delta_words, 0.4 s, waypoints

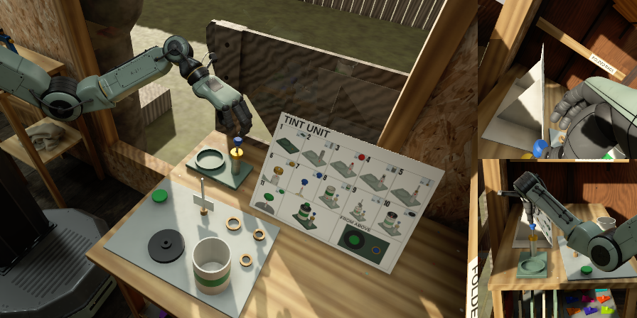R 21 566 707, 30 94 -16, 67 -32 -67, 40, tips 19 27 149, 30 86 150, 8 85 150, -13 48 79. Camera 770, 4 70 71, 100 -5 0

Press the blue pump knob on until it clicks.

R right 1 down 2 near 1 tipaway 0t500500500i500499500m500500500r500500500
